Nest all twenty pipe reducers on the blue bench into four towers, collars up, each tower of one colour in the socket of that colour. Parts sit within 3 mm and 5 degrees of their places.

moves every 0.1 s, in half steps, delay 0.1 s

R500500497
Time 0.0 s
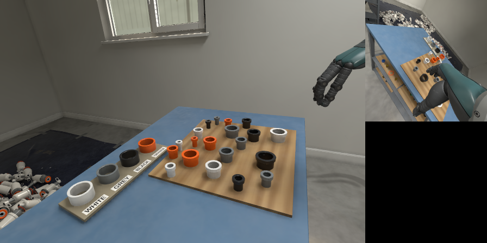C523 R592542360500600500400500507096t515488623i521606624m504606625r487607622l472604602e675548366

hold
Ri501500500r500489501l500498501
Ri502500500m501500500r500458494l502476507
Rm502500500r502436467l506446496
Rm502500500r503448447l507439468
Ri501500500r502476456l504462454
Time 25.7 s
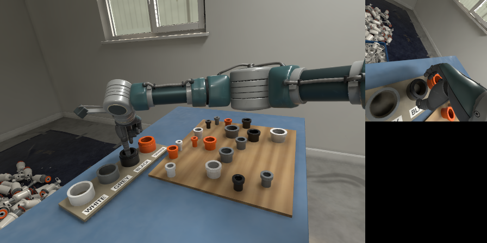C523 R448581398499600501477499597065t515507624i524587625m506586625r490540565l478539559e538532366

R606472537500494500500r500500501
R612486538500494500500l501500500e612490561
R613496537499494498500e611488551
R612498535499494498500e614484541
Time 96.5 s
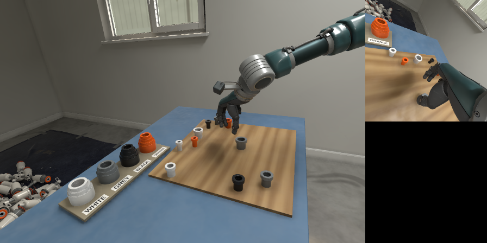C523 R535577408500600501463499593048t515516624i524578626m506578625r490540566l479540559e623500380

R534528502498498501500
R513516500
hold
hold
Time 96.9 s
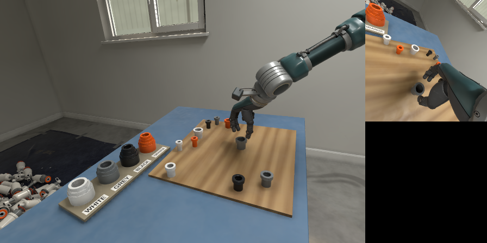C523 R544582409500600500461500592048t515516624i524578626m506578625r490540566l479540559e628494377

hold
hold
R499498498
R497498500
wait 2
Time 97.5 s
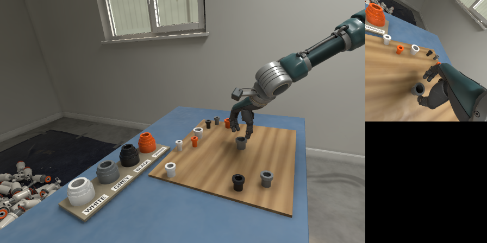C523 R543582409500600500461500592048t515516624i524578626m506578625r490540566l479540559e627495377

hold
R502514496
R501526494
R502532496
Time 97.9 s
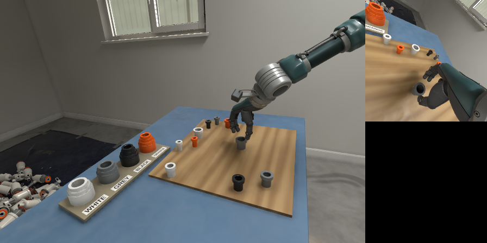C523 R543584409500600500461500592048t515516624i524578626m506578625r490540566l479540559e627495378

R500528497t500503500i500497500m500498500
R500520497t500509500i500491500m500492500
R500508497t500512500i500487500m500489500
Rt500511500i500492500m500489500
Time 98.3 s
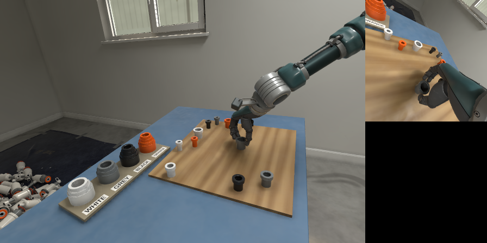C523 R543589409500600500461500592038t515521624i524572626m506574625r490540566l479540559e625497379

Rt501501499i499498499m500501500
R500500497t501506498i499497498m500501499r500500499l500500499
Rt502511497i499494498m500498498r500500497l500500497
Rt501513497m500495498
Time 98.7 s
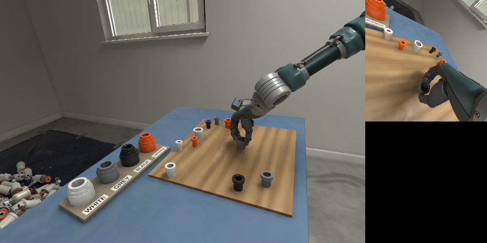C523 R543589409500600500461500592034t515522624i524571625m506571625r490540565l479540559e625497379

Ri499492499r500500497
R500486497r500500497l501501498
R500462497l501501498
R492436496r500500497l500501498e517490490
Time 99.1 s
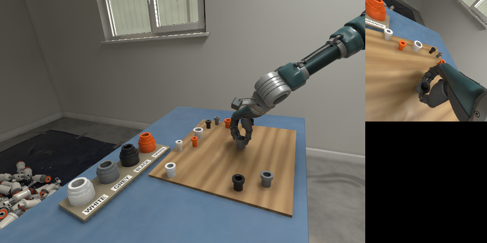C523 R543588409500600500461500592032t515523624i524570626m506571624r490540561l479540556e625497379

R478418491
R450426483r500501497l500500498
R419448476
R394472470r500501498l500501498
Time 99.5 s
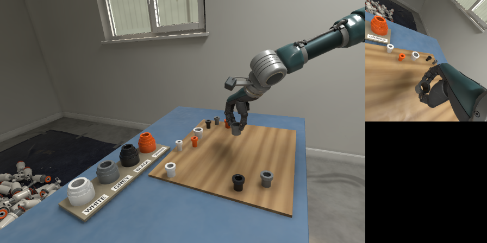C523 R536573407500600500461500592032t515523624i524570626m506571624r490541558l479541553e627496378

R389486469
R389492466502500499500i499492498r499501498l500501498
R389492466
R389492466
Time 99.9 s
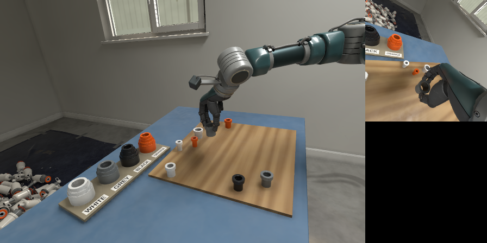C523 R513570400501600500461500592032t515523624i524570626m506570624r490542556l478542551e610514386

R389490466
R391490465e383562488
R391492465
R392492467
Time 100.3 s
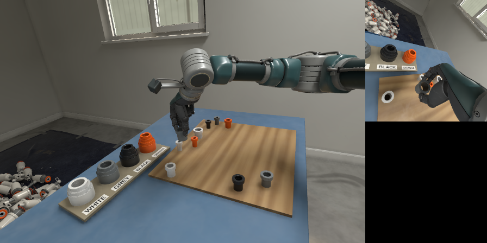C523 R490568394501600500461500592032t515523624i524570626m506570624r490542556l478542551e585532386

R392492467
R390490468
R390492468
R392492467
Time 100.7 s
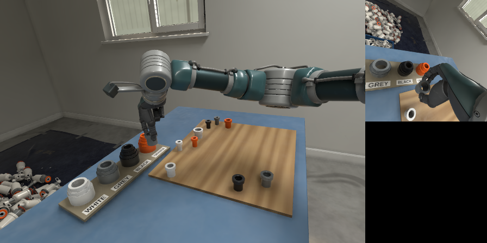C523 R467567387501600500461500592032t515523624i524570626m506570624r490542556l478542551e560538379

R392492467
R393500468e404480433
R397510470
R419522476
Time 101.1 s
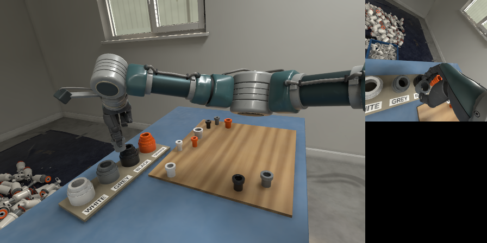C523 R444567380501600500461500592032t515523624i524570626m506570624r490542556l478542551e538536365

R451536485
R481534495
R497518500
hold
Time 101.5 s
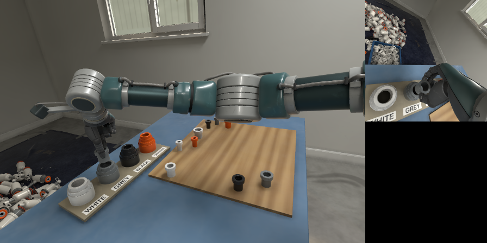C523 R435573378501600500461500592032t515523624i524570626m506570624r490542556l478542551e528535355

hold
hold
hold
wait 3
R505506496500500503500
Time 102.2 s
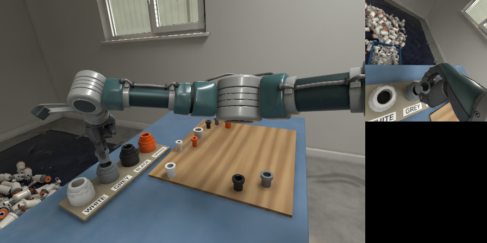C523 R435573378501600501461500592032t515523624i524570626m506570624r490542556l478542551e528535355

R506512495499500506500
R506518495
R503518498
R502522496
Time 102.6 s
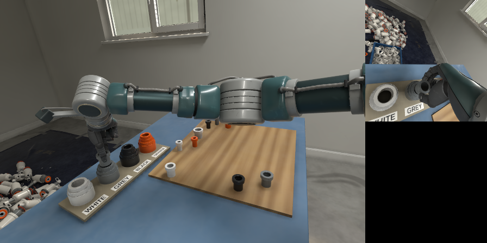C523 R435576377498600500461499592032t515523624i524570626m506570624r490542556l478542551e530537357

R502524496t501509499i499494499m500497500r500501500
R502520499t500503500i500498500m500499500
R502514499t500499500i500501500m500501500r500499500
R503506498t500499500i500501500r500499500
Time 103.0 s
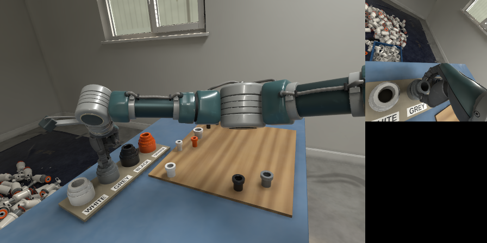C523 R435581377498600500461499592034t514522624i524571626m506571625r490542556l478542551e530540356

R503502498t500498500i500502500m500502500
R503500498t500498500i500502500m500503500
Rt500495500i500506500m500506500r500500501l500499501
Rr500499504
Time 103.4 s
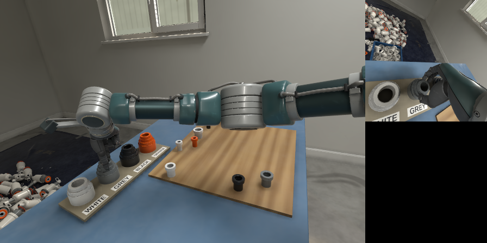C523 R435582377498600500461499592038t514520624i524573626m506574625r490541556l478542551e531540356

Rr500501505l501498505
R502494499t501499500r500499506l501499503
R502476499l501499506
R510456503r500500502
